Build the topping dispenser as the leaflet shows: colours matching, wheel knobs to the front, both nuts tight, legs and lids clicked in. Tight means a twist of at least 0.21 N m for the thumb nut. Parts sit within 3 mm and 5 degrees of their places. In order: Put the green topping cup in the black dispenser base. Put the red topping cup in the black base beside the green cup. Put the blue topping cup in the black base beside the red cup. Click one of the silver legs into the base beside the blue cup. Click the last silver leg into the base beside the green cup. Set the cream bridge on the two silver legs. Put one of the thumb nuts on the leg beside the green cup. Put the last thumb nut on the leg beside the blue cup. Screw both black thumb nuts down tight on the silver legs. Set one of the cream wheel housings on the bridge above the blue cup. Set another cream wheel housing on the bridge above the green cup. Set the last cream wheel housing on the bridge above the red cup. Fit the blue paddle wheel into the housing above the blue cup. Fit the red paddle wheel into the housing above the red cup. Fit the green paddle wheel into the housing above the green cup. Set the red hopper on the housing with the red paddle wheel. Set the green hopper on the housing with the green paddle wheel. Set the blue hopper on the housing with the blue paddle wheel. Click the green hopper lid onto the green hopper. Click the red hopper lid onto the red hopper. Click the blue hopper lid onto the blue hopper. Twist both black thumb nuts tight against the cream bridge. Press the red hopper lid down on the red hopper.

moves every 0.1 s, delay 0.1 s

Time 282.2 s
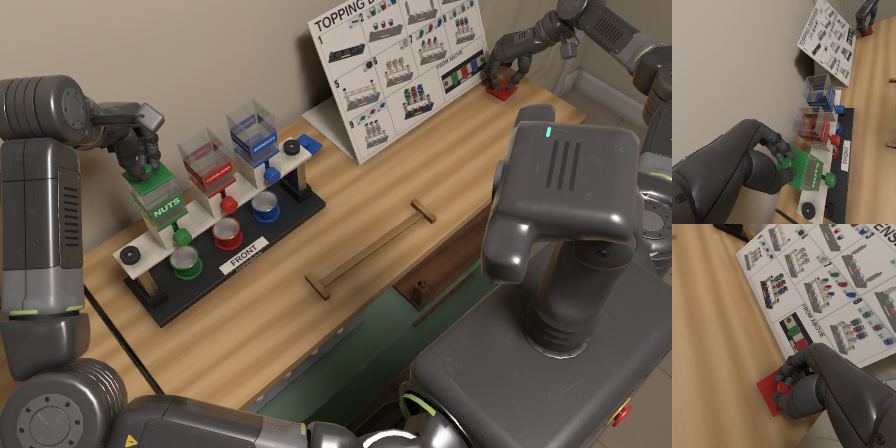C556 R591715496500600500402500518009t515534624i524557625m506558625r490540563l478539557e637657422 L432648378504600495493496400008t515466625i525444626m507442625r490457556l478458551e433637290

Rl501501498
R500499499r500500497l500500498
Rr500500497l500500498 L500503498
L500508498
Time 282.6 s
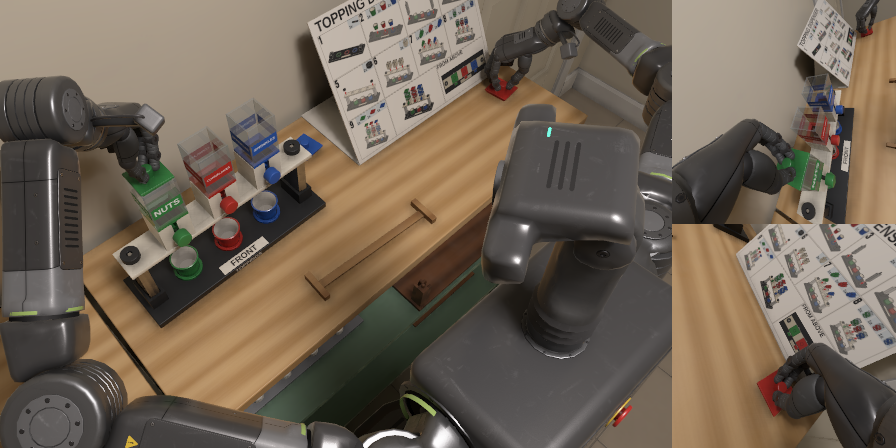C556 R591715496500600500402500518009t515534624i524557625m506558625r490540560l479540554e637657422 L432648378504600495493495400008t515466625i525444626m507442625r490457556l478458551e433637290

Rr500501497l500501498 L500513498
L499518498
L499520498
Ri498491496r499501499l500501499
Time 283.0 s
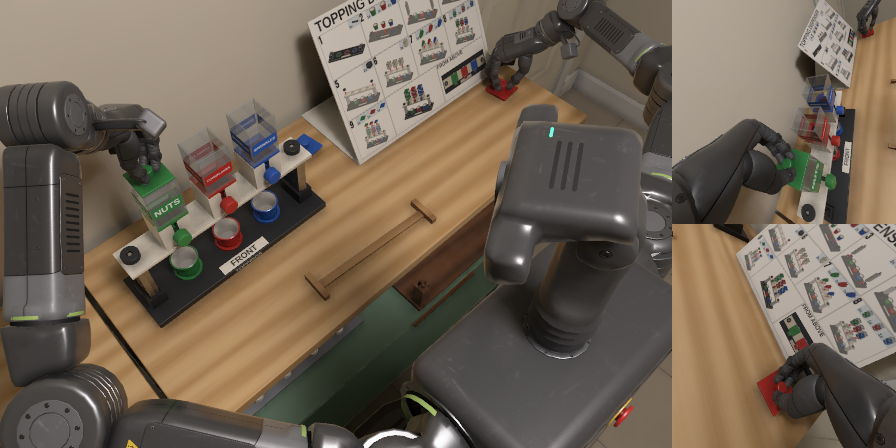C556 R591715496500600500402500518009t515534624i524557625m506559625r490541557l479541552e637657422 L432648379504600497494498400008t515467625i524445626m507443625r490457556l478458551e432638289

hold
hold
Rr500502499 L498516499
L498510499e500500501
L499504498e501496501
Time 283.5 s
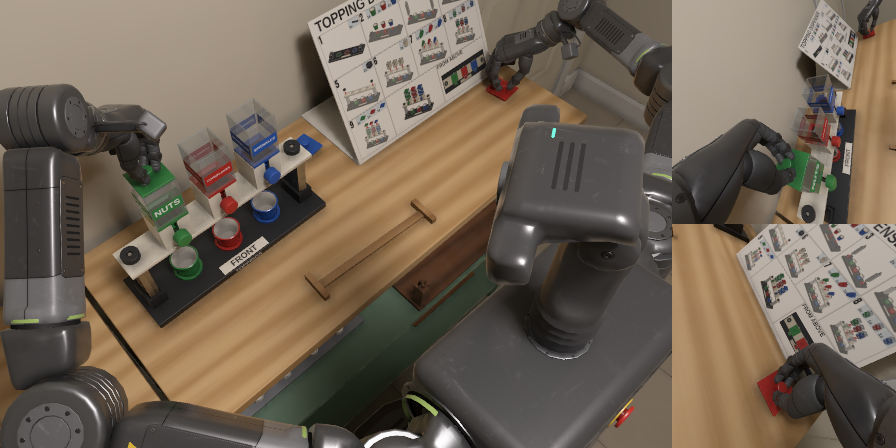C556 R591715496500600500402500518009t515534624i524557625m506558625r490542556l478542551e637657422 L432648378504600498494498400008t515467625i524445626m506443625r490457556l478458551e432639289

L499498498
L499496498
hold
L501496498
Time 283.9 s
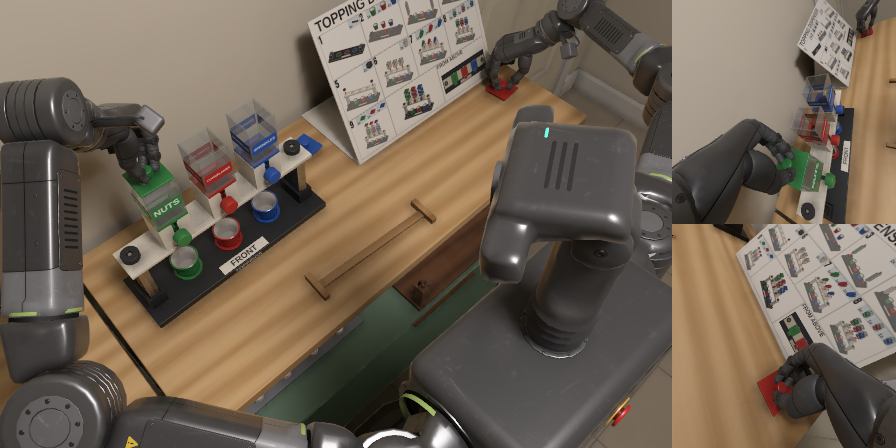C556 R591715496500600500402500518009t515534624i524557625m506558625r490543556l478542551e638658422 L431648378505600495493495400009t515467625i524444626m507442625r490457556l478458551e433637290

hold
hold
hold
hold
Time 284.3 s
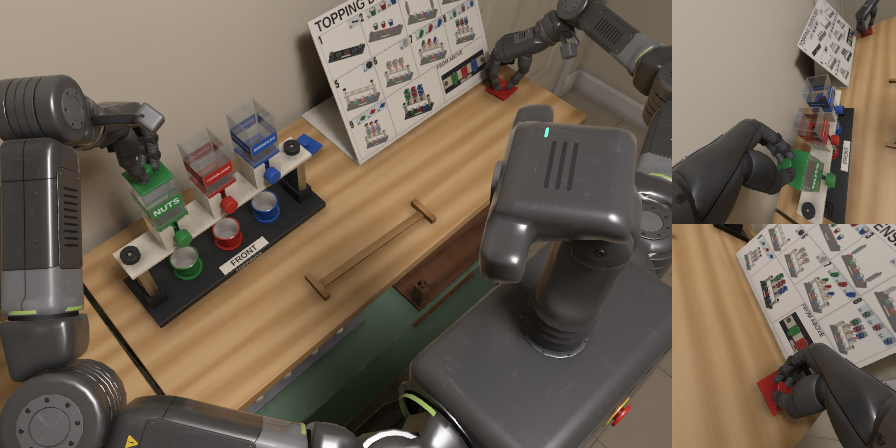C556 R591715496500600500402500518009t515534624i524557625m506558625r490543556l478542551e638658422 L432647378504600495493495400009t515467625i524444626m507442625r490457556l478458551e433637290

R500490499 L499500498
R500480498 L499502499500499500500t501484495i498508497m499507497
R497467496t501519493i498491497m500489495 Lt500494499i499503499m500502499
R492461493 L500501498t500501500i500499500m500499500
R483455487500501500500 Lt500501500i500498500m500498500
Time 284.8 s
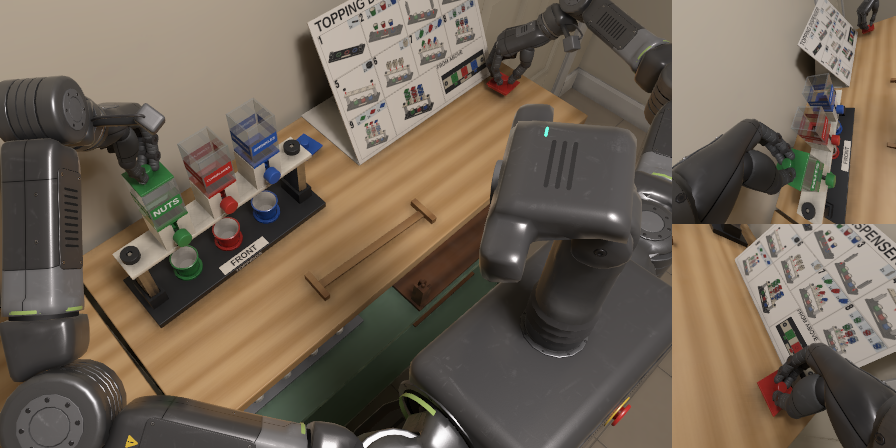C556 R591708496500600500402500518009t515534624i524557625m506558625r490543556l478542551e639655421 L431648379504600495494495400010t515468625i525444626m506442625r490457556l478458551e433637290

R475454481 L500499498t500502500i500498500m500498500
R467455475500501500500 L500499497t500502500i500498500m500497500
R464458473500501500500 L500498496t500505500i500493500m500494500r500501501l500501501
R461462471e501489500 L500491497t500505499i499491499m500493500r500503503l500500503
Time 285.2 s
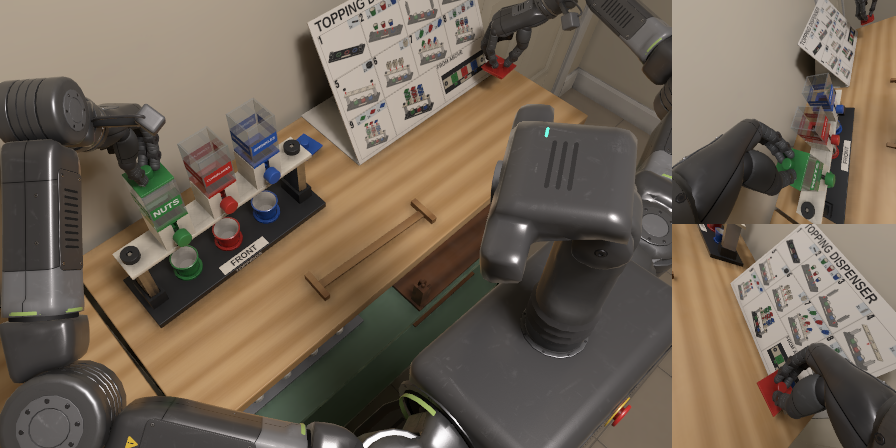C556 R581691489500600500402500520009t515534624i523557625m506558625r490543556l478542551e641652420 L432648378504600495494495400015t515470625i525441626m506439625r490457556l478458551e433637290

R459464470499501500500 L499483496t500503499r500502506l500501503
R458467469 L495479488501498501500i499497500m500498500r500500505l501502506
R457468468500501500500 L490481477501496501500r500500503l501502503
R457470467500501500500 L483488463501495501500r500500502l500500503
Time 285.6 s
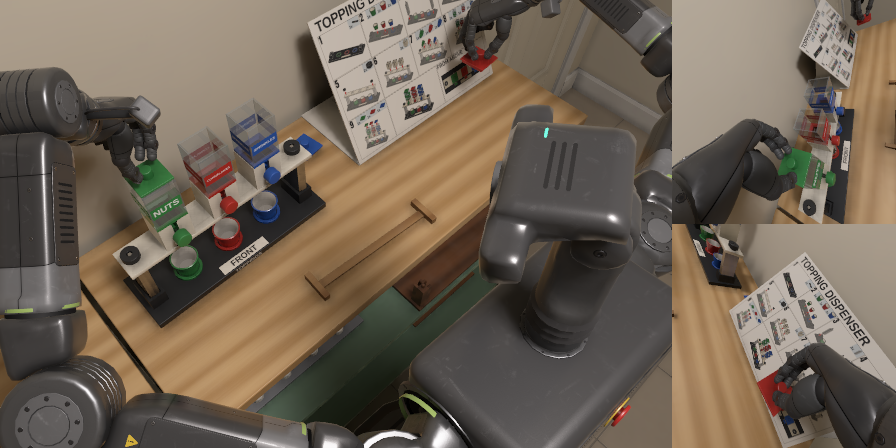C556 R567679479500600500402500521009t515534624i523557625m506558625r490543556l478542551e640649420 L431643377504600495495495400026t515474624i524433625m506433625r490460561l478459555e433635290

R456470466 L480494454501495501500r500500502l500500502
R455472466e481485508 L476500448501495501500r500500502e497509457
R455474467500501501500 L477502448501496501500r500500502e500509454
R455475467 L477504448501496501500t500499500r500500502l500500501
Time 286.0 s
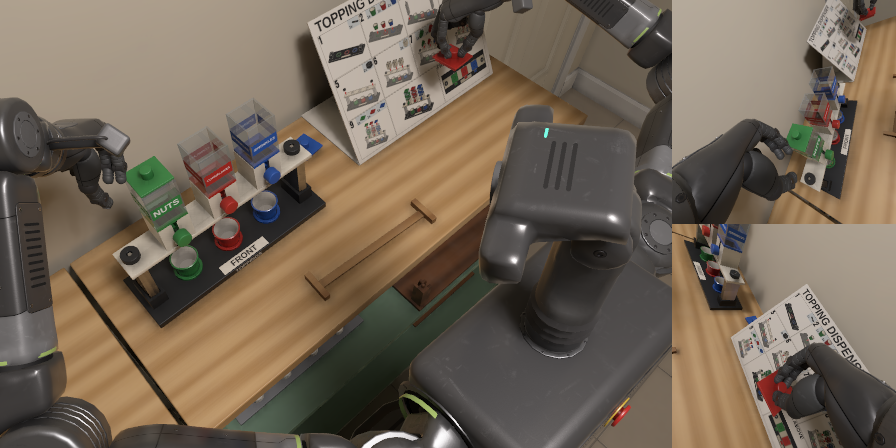C556 R549668466500600500402501522009t515534624i523557625m506558625r490543556l478542551e633643423 L423640359503600497502497400025t515474624i524433626m506433625r490459564l478460558e432637273

R455475467 L478504450501496501500
R455475467 L479505454501495501500r500500501
R455477467500501500500e468478507 L482505460501496502500l501501501
R455478466 L487504468501496502500
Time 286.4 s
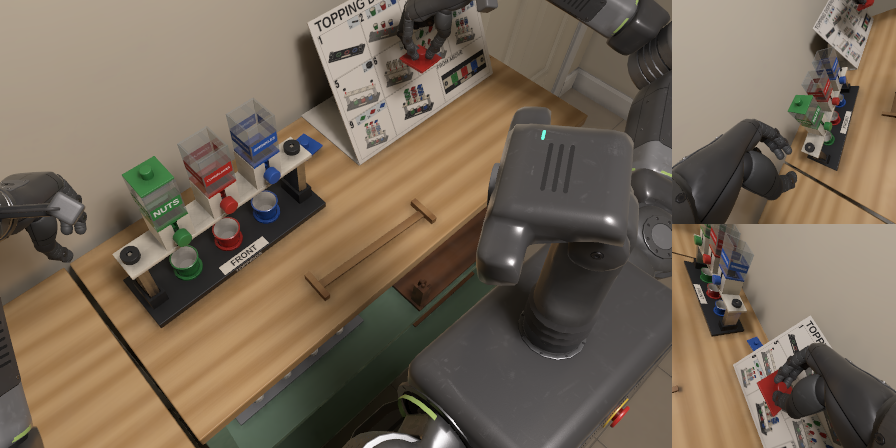C556 R532659453500600500403500523009t515534624i523557625m506558625r490543556l478542551e622637427 L414643341501600499508499400025t515473624i524433626m506433625r490459566l478460559e434642258

R455478466 L492503477500497501500
R455480466 L496502488500497500500
R455480467500501501500
R454481467e460476497
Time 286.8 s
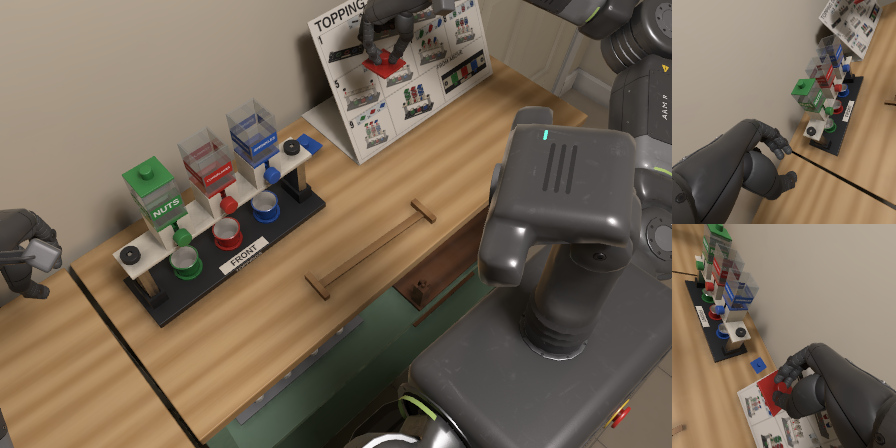C556 R514651440500600500403500524009t515534624i523557625m506558625r490543556l478542551e608629428 L411644333500600500512500401024t515473624i524433626m506433625r490460566l479461560e435643253

R455481466
R455482466500501500500
R454482465
R454484466
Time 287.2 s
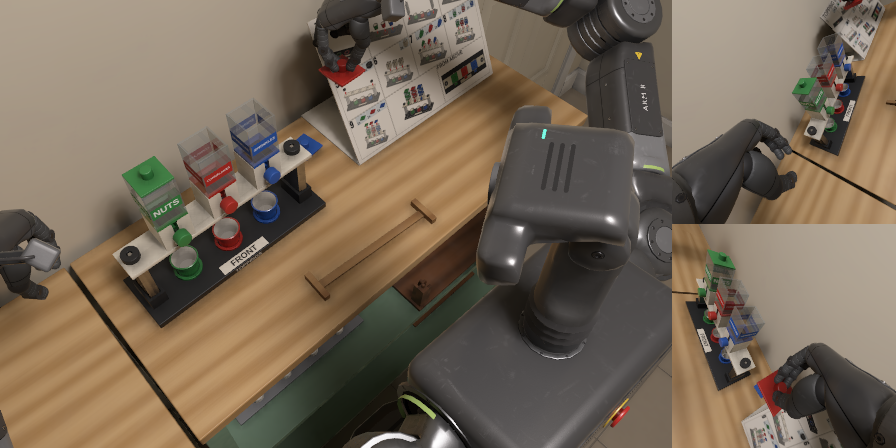C556 R498645429500600500403500525009t515534624i523557625m506558625r490543556l478542551e596623426 L411644333500600500513500401024t515473624i524433626m506433625r490460566l479461560e435643254

R454484466500501501500e453480483
R455486466
R454487465
R454489465500501500500
